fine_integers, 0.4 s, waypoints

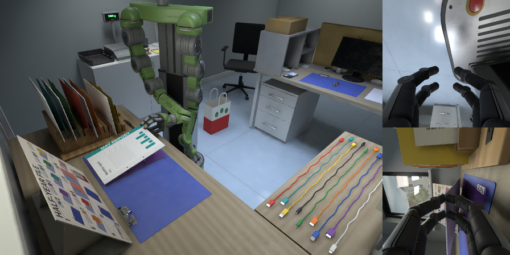R 488 180 932, 93 -34 12, 11 -7 -99, 0, tips 18 -6 147, 18 6 145, -18 6 145, -18 -6 146. L 42 226 404, -33 11 -94, -26 -97 -2, 29, tips 18 23 146, 18 -22 147, -18 -22 147, -18 22 147. Base. Camera 1228 860 1576, -73 -41 -55, -49 87 1
48837,18042,93220,-9708,13455,-15601,0,1811,-632,14660,1842,598,14526,-1842,613,14515,-1842,-638,14612,4228,22606,40435,-30064,3868,5403,2919,1842,2280,14643,1842,-2239,14669,-1842,-2239,14669,-1842,2241,14668,0,0,0

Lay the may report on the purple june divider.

48799,18116,92452,-10008,13253,-15823,0,1815,2262,12666,1842,-2908,12122,-1842,-2895,12104,-1842,3060,11815,4228,22615,40428,-30054,3863,5400,2937,1842,2252,14696,1842,-2331,14714,-1842,-2331,14715,-1842,2334,14714,-1,-3,0
